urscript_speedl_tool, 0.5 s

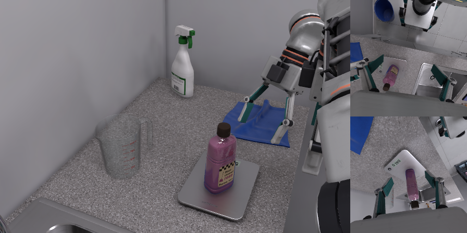R 217 504 718, -37 89 -26, 57 0 -82, 102. L 260 397 504, 0 100 0, -40 0 -92, 144. Camera 660, 0 55 84, 100 0 0

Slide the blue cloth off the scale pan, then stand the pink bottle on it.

halt
